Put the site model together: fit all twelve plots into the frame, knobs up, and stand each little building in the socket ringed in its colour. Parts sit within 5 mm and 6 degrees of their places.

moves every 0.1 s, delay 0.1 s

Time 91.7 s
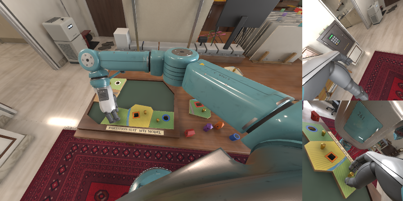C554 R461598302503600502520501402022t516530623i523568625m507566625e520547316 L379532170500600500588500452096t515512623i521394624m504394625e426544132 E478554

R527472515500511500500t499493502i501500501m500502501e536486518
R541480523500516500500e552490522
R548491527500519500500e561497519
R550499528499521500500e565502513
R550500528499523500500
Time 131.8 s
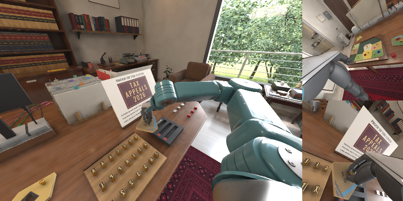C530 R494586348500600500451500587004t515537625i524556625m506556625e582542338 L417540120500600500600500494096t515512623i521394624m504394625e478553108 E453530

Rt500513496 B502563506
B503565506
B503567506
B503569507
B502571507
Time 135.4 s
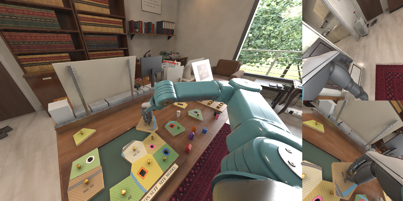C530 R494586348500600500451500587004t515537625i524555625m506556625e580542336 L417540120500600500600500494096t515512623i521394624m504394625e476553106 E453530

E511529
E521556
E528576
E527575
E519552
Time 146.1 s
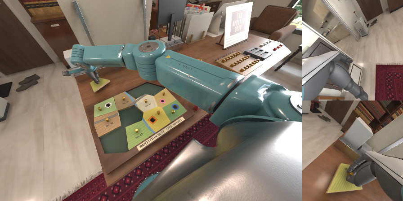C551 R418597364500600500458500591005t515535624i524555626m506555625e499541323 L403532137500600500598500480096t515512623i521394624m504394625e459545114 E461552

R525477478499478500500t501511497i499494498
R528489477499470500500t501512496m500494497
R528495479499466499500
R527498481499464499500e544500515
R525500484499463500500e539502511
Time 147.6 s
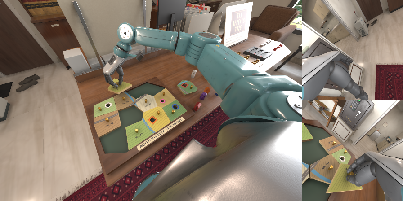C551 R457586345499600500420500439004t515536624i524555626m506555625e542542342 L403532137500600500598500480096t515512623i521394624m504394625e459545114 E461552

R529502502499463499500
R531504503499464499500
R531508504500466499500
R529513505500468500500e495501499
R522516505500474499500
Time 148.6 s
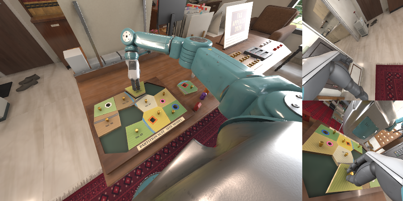C551 R479594347500600500503500400004t515536624i524555626m506555625e537545341 L403532137500600500598500480096t515512623i521394624m504394625e459545114 E461552

Rt500511496i498493497
hold
R500500500500499500500
R500502500499497499500
R500503500499496499500
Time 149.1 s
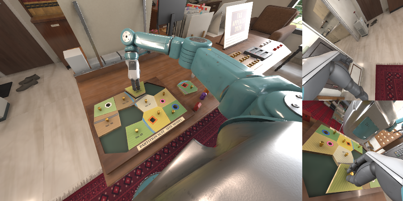C551 R479594348500600500504500400004t515535624i524554625m506554625e536545341 L403532137500600500598500480096t515512623i521394624m504394625e459545114 E461552

R500504500
R500505500
R500506500
R500506500
R500505500
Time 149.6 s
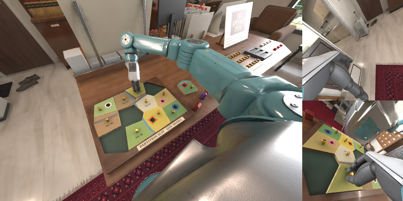C551 R479597348501600499507499400004t515535624i524554625m506554625e535546340 L403532137500600500598500480096t515512623i521394624m504394625e459545114 E461552

R500504500
R499503500
R498503500
R498502500
hold
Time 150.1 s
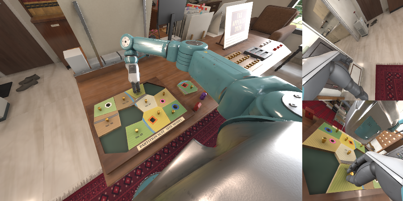C551 R479599348501600499507499400004t515535624i524554625m506554625e534547340 L403532137500600500598500480096t515512623i521394624m504394625e459545114 E461552

hold
Rt500508497i499495498m500496498
Rt500503499i500498499m500499499
Rt500499500i500501500m500501500
Rt500499500i500501500m500501500
Rt500498500i499502500m500502500
Rt500498500i500502500m500503500
Rt500494500i500507500m500508500
Rt500493500i500509500m500510500
Ri500507500m500507500
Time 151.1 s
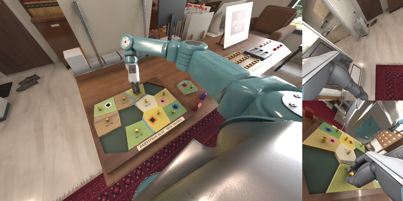C551 R479599348501600499507499400013t515532624i524559625m506559625e534547340 L403532137500600500598500480096t515512623i521394624m504394625e459545114 E461552

hold
hold
Rt500500501
R500499500t500501501
R500493500
R500485500
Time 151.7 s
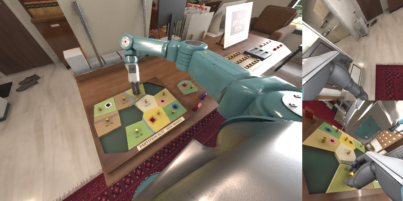C551 R479599348501600499507499400025t515527625i524566625m506566625e534547340 L403532137500600500598500480096t515512623i521394624m504394625e459545114 E461552

R501472500
R504463499e507481502
R512462497501500501500m500499500
R520468496
R521480496
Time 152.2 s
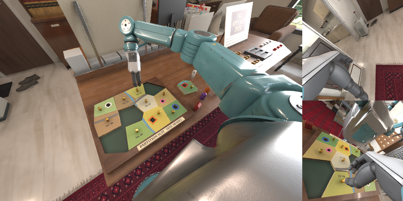C551 R482583347500600500507500400024t515527625i524566625m506566625e538540341 L403532137500600500598500480096t515512623i521394624m504394625e459545114 E461552

R517491496
R510497498
hold
hold
hold
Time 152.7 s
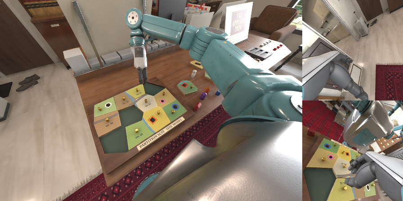C551 R488579346500600500507500400024t515527625i524566625m506565625e546539342 L403532137500600500598500480096t515512623i521394624m504394625e459545114 E461552

hold
B500499499
B499492489
B497481472
B496471458
B496467454
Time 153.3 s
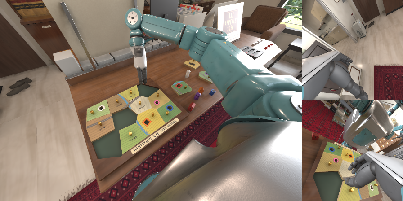C551 R488579346500600500507500400024t515527625i524566625m506565625e542539342 L403533137500600500598500480096t515512623i521394624m504394625e459545112 E461552

B496472461
B498485477
hold
hold
hold
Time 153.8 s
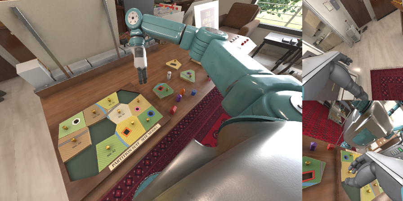C551 R488579346500600500507500400024t515527625i524566625m506565625e546539342 L403532137500600500598500480096t515512623i521394624m504394625e459545114 E461552

hold
hold
hold
R504501507500504500500
R510502515500510500500
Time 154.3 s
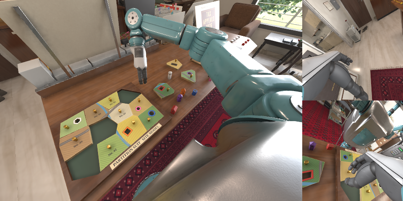C551 R488579346500600500506500400024t515527625i524566625m506565625e546539342 L403532137500600500598500480096t515512623i521394624m504394625e459545114 E461552

R516503524500519500500
R521503530500526500500
R523503533500531500500
R523503533500534500500
R521503532500536500500e530499495
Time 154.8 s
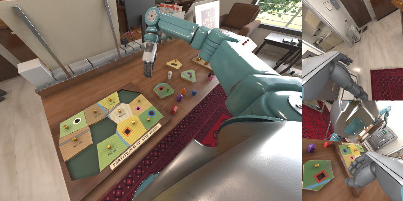C551 R498580361500600499463499407024t515527625i524566625m506565625e556540342 L403532137500600500598500480096t515512623i521394624m504394625e459545114 E461552

R520503530501537500500e531497494
R520503528501537500500
R519503528500538500500
R518503527500538500500
R518503527501538500500
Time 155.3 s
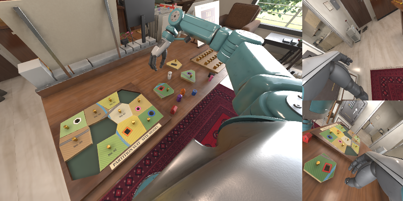C551 R508582377500600499412500452024t515527625i524566625m506565625e571540339 L403533137500600500598500480096t515512623i521394624m504394625e459545114 E461552

R518502526501538500500
R518502525500538500500
R517503525500538500500
R517503526501539500500
R517502526501539500500
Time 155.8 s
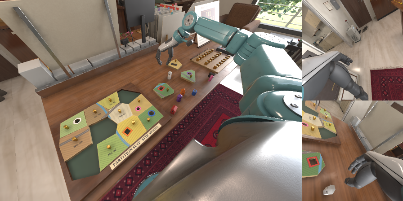C551 R518584391501600500402501521024t515527625i524566625m506565625e584540333 L403533137500600500598500480096t515512623i521394624m504394625e459545114 E461552

R518502525500538501500e511495494
R518503525500538501500e507495496
R518503526500538500500
R517503527500538499500
R518503528501538499500
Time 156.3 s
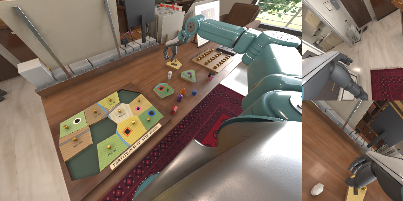C551 R527585405500600499440500580024t515527625i524566625m506565625e589538331 L403532137500600500598500480096t515512623i521394624m504394625e459545114 E461552

R519503529501538500500
R519503529500538500500
R520505530500537499500
R521507532500536499500
R521512531500534499500e461501515
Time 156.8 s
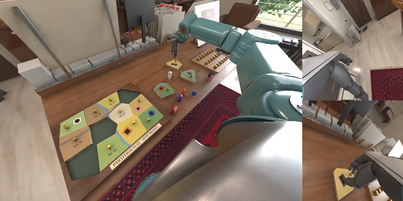C551 R537587421500600500505500600024t515527625i524566625m506565625e580539335 L403532137500600500598500480096t515512623i521394624m504394625e459545114 E461552

R519517528500530499500e456503514
R513519519501522499500
R506519509500514499500
R502512503500507499500
hold
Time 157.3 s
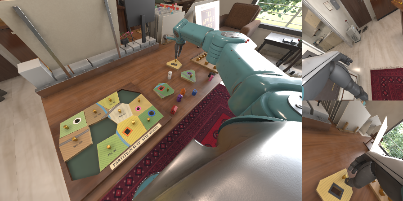C551 R544595431500600500545500589024t515527625i524566625m506565625e561541341 L403532137500600500598500480096t515512623i521394624m504394625e459545114 E461552

hold
R499500499500500500500
hold
R500500500
hold
R500502500
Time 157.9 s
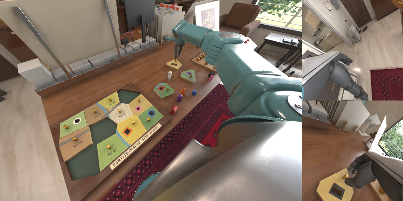C551 R544595431500600500546500589024t515527625i524566625m506565625e560542341 L403532137500600500598500480096t515512623i521394624m504394625e459545114 E461552

R500508500
R500514501
R499517501
R499516500
R500510500
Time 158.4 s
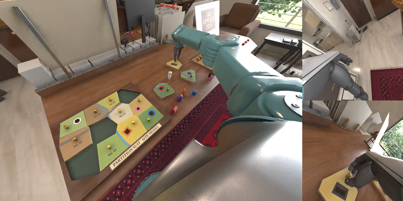C551 R544601432500600500545500589024t515527625i524566625m506565625e559544341 L403532137500600500598500480096t515512623i521394624m504394625e459545114 E461552

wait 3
Rt501501499
R500501500
hold
hold
Rt500501501i500497500m500497500
Rt500503501i500495500m500495500
Rt500504500i500495500m500495500
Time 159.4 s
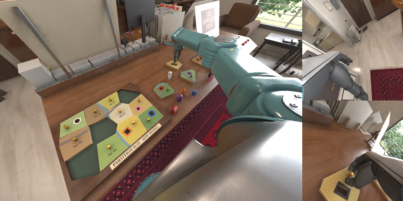C551 R544603432500600500546500589021t515529624i524565625m506564625e558545341 L403532137500600500598500480096t515512623i521394624m504394625e459545114 E461552

R500501500t500505500i500495500m500495500
Rt500506500i500495500m500495500
R500501500i500495500m500495500
Rt500506500i500494500m500495500
Rt500507500i500494500m500499500
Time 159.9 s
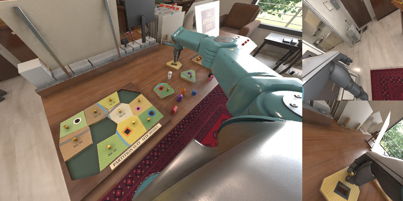C551 R544603432500600500545500589008t515534625i524557626m506557626e558545341 L403532137500600500598500480096t515512623i521394624m504394625e459545114 E461552

Rt500503499i500498499m500498499
Rt500508497i499498498m500496498
Rt501512495i498496498m499493497
Rt501515495i498494498m499492497
R500500500m499493496
R500491500
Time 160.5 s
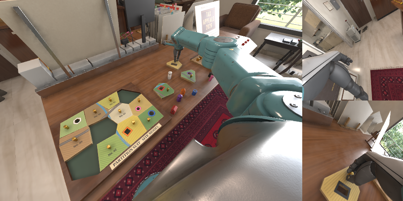C551 R544603431500600500545500589004t515536624i524555625m506555626e558545341 L403532137500600500598500480096t515512623i521394624m504394625e459545114 E461552

R499479499500499500500
R495466491500493500500m500494497
R489461481500487500500
R482471468500481500500e544485488
R475484457499476500500
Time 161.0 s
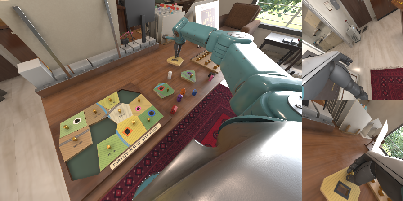C551 R542591428500600500537500593003t515536624i524555625m506555625e568540339 L403532137500600500598500480096t515512623i521394624m504394625e459545114 E461552

R473495452499473501500
R473498453499472501500
R474500455499471500500
R475500456499470500500
R475500457499469501500
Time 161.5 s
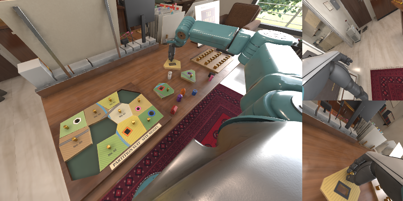C551 R529586404501600501489499599003t515536624i524555625m506555625e587538331 L403532137500600500598500480096t515512623i521394624m504394625e459545114 E461552

R475500458499468501500
R476500459499468500500
R477500460499467500500
R477500460499467500500
R477500461499467501500
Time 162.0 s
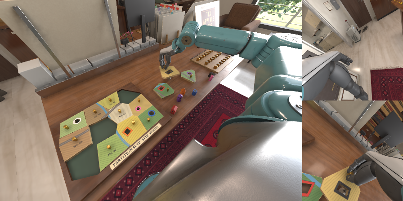C551 R516586382501600501437500577003t515536624i524555625m506555625e595538326 L403532137500600500598500480096t515512623i521394624m504394625e459545114 E461552

R477500462499466501500
R478500462499466500500
R477499462499466500500
R477499462499466500500e488499509
R478500463499466500500e485497511
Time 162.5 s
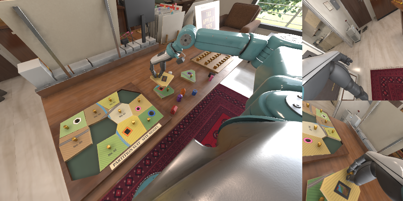C551 R505586361500600501404500526003t515536624i524555625m506555625e594539327 L403532137500600500598500480096t515512623i521394624m504394625e459545114 E461552

R478500463499466500500
R478500463499466500500t500513495i499493497m500494498
R478500463499466500500
R479500463500466500500
R478500463500467501500
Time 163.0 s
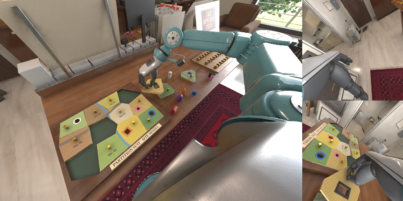C551 R494586341501600500407501464003t515536624i524554625m506555625e584538333 L403532136500600500598500480096t515512623i521394624m504394625e459545114 E461552

R478500463499467500500
R478499463499467500500e460501513
R478500463500467500500e457500511
R479500462500467500500e453501509
R478500462500467500500e449503507
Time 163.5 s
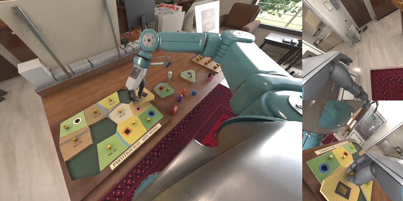C551 R482587321500600500445500416003t515536624i524554625m506555626e563540340 L403533137500600500598500480096t515512623i521394624m504394625e459545114 E461552

R477499462500468500500e447502503
R477500461500469500500e444502498
R477499459500469500500e443501493
R477500458500469500500e441501488
R476500458500470500500e441501483
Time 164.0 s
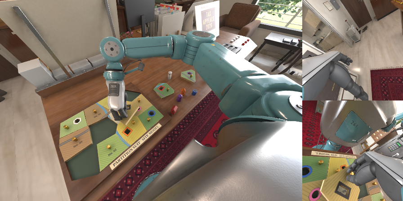C551 R470587300500600500502500400003t515536624i524554625m506555626e534541341 L403532137500600500598500480096t515512623i521394624m504394625e459545114 E461552

R476500458500470500500e441500477
R475500457500471500500t502513496i498494498m500494497e442499471
R474500455500472501500e443499465
R474502454500474501500e446500459
R475507455500476500500e452502455
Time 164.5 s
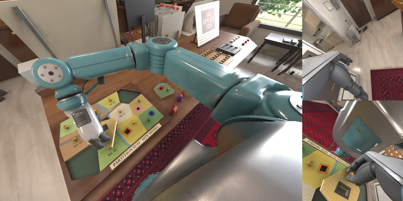C551 R457587276500600500555500416003t515536624i524554625m506555625e503541326 L403532137500600500598500480096t515512623i521394624m504394625e459545114 E461552

R477513459500479500500e459505455
R485518472500485501500e474508467
R493518487500490501500e487508481
R498511496
hold
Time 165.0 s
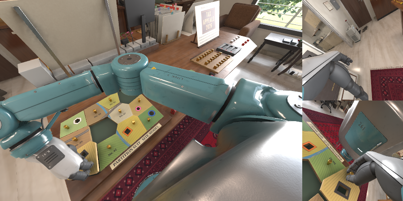C551 R448594259500600500579499439003t515536624i524554625m506555625e485544307 L403532137500600500598500480096t515512623i521394624m504394625e459545114 E461552

hold
hold
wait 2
R499501501502501501500
R499502501503501503500
R500503500502501502500
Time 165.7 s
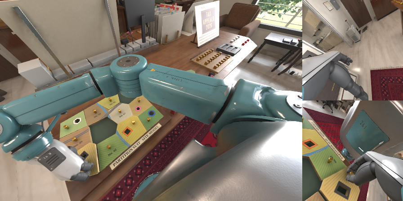C551 R448595259500600501580501439003t515536624i524554625m506555625e485545307 L403532137500600500598500480096t515512623i521394624m504394625e459545114 E461552

R500504500
R500505500
R500505500
R500505500
R500505500
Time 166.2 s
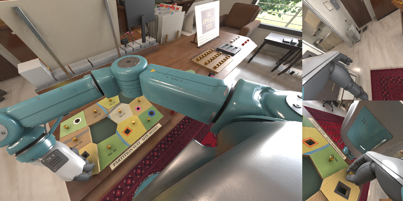C551 R448597259498600502579503439003t515536624i524554625m506555625e486545307 L403532137500600500598500480096t515512623i521394624m504394625e459545114 E461552

R500504500
R500503500
R500502500
hold
R500501499
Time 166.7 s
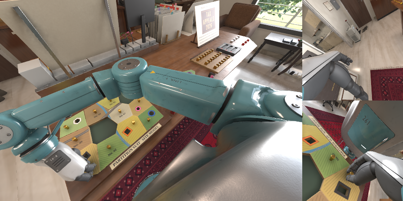C551 R448599259498600502579503439003t515536624i524554625m506555625e486547307 L403532137500600500598500480096t515512623i521394624m504394625e459545114 E461552

hold
R500500500
hold
Rt501510497i498495498m500495498
Rt500503499i499498499m500498499
Rt500499500i500501500m500501500
Rt500499500i500501500
Rt500499500i500502500m500502500
Rt500498500i500503500m500503500
Rt500494500i500507500m500508500
Rt500493500i500511500m500511500
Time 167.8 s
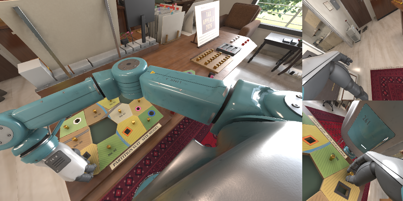C551 R447599259498600502579503439009t515533625i524557625m506557625e486547307 L403532137500600500598500480096t515512623i521394624m504394625e459545114 E461552

Rt500496500m500508500
Ri500506500
Ri500503500
hold
R500498500i500499500
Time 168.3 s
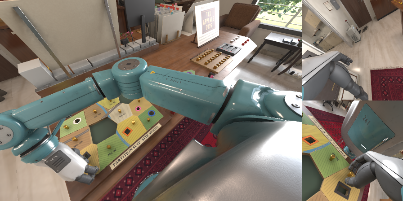C551 R447599259498600502579503439025t515528625i524568625m506567625e486547307 L403532137500600500598500480096t515512623i521394624m504394625e459545114 E461552

R500490500
R502480502500501500500i500498500m500499500
R512474513500505500500e513485521
R524474527500510500500e527485537
R534484538500514500500e542492546
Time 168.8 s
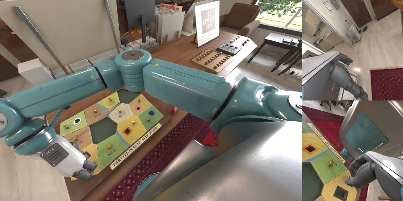C551 R451591263498600503576504435024t515528625i524566625m506566625e488543311 L403532136500600500598500480096t515512623i521394624m504394625e459545114 E461552

R540494542499517499500e552499547
R542499543499519499500e559502543
R541500544499520499500e563502537
R541500543500521499500e566501530
R540500542500522499500e567501523
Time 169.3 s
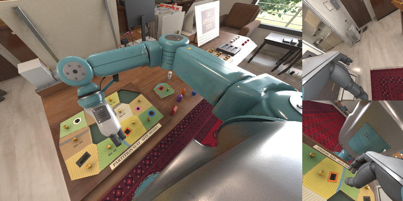C551 R472588285498600502550503413023t515528625i524566625m506566625e515541334 L403532137500600500598500480096t515512623i521394624m504394625e459545114 E461552

R539500541499522499500e568500516
R539500541499523499500e569499509
R538500541500523499500e567499502
R538500540500523499500e564498495
R537500540500524500500e561498490
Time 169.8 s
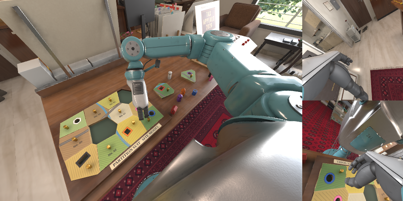C551 R492588308500600502510502400023t515528625i524566625m506566625e552541342 L403532136500600500598500480096t515512623i521394624m504394625e459545114 E461552

R537500540500525500500e556497486
R537501540500524499500e551497483
R537500540500524499500
R537500540500524500500
R538500540500524500500
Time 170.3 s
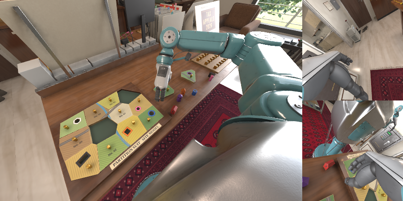C551 R512588329500600501464501407023t515528625i524566625m506566625e582540334 L403532137500600500598500480096t515512623i521394624m504394625e459545114 E461552

R538500540500524500500
R538500541500524500500
R538500541500523500500
R538500541500522500500
R539500542501521499500
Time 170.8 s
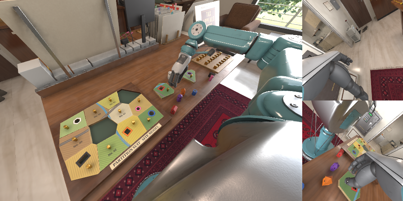C551 R532588351500600500428500431023t515528625i524566625m506566625e598538324 L403532137500600500598500480096t515512623i521394624m504394625e459545114 E461552

R540500543501521499500
R541500543500520500500
R541501543500519500500
R539507542501516499500
R535513538501514499500
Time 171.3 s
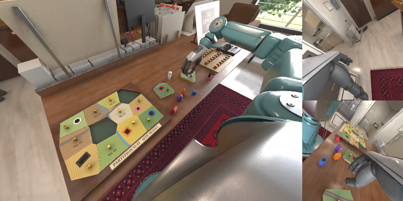C551 R554588375499600499408499462023t515528625i524566625m506566625e600538322 L403532137500600500598500480096t515512623i521394624m504394625e459545114 E461552

R523518526501510499500
R511519513501506499500
R503512504
hold
R500501500500500500500
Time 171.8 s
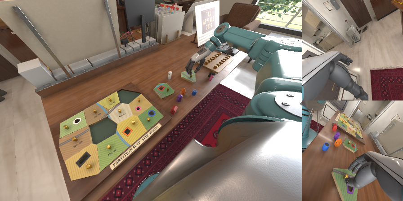C551 R563595384500600500403500474023t515528625i524566625m506566625e596540325 L403532137500600500598500480096t515512623i521394624m504394625e459545114 E461552

hold
hold
R499507500
R499514500
R500518500
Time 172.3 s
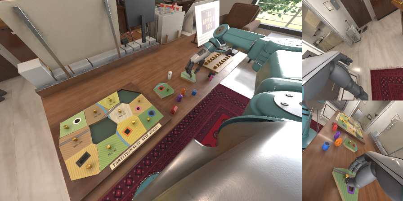C551 R563598384500600500403500474023t515528625i524566625m506566625e596541325 L403532137500600500598500480096t515512623i521394624m504394625e459545114 E461552

R500516500
R500510499
hold
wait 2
Rt500506499i500496500m500495500
Rt500506499
